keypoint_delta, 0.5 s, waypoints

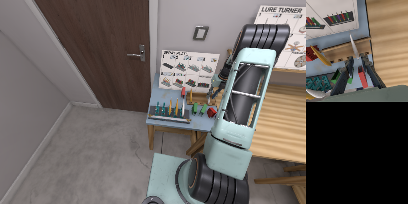R 420 651 523, 0 100 0, 100 0 -7, 28. Base. Camera 741, 0 81 59, 100 0 0

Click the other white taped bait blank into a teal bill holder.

R501536499500499502500499502 B500500500
